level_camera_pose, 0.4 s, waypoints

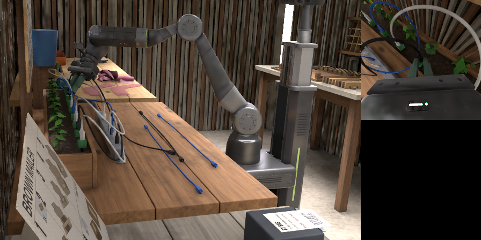R -397 313 1607, -33 70 -63, -89 0 46, 12. Base. Camera 1275, 1 25 97, 100 -5 0
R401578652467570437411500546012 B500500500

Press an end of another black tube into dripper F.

R400578655467570437411500546000
